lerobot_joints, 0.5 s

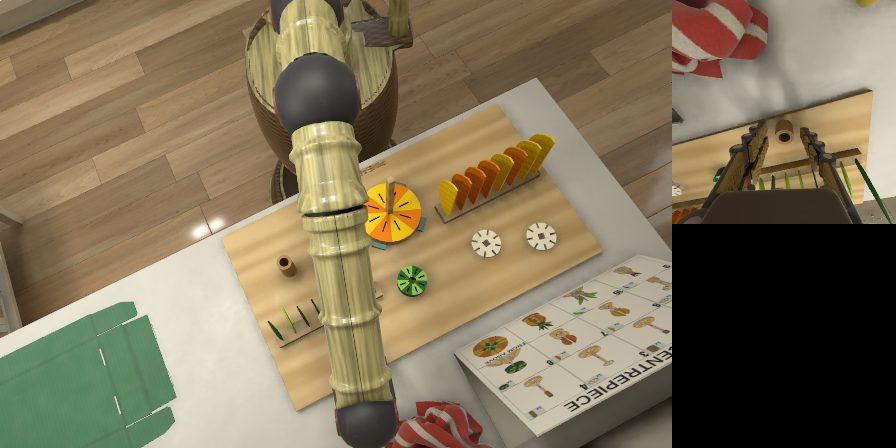R joints 0 46 14 60 -1 78 -3, 705 1 47, -31 -2 -95, 7 -100 0, 52. Torso joints 137. Camera 780 29 1028, -34 -4 -94, 12 99 -8
{"j1.pos": -0.5, "j2.pos": 45.5, "j3.pos": 13.9, "j4.pos": 60.0, "j5.pos": -1.2, "j6.pos": 78.2, "j7.pos": -3.2, "grip.pos": 40, "t1.pos": 137.4}

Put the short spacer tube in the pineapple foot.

{"j1.pos": -0.6, "j2.pos": 45.6, "j3.pos": 14.2, "j4.pos": 60.2, "j5.pos": -1.4, "j6.pos": 77.5, "j7.pos": -3.5, "grip.pos": 15, "t1.pos": 137.5}
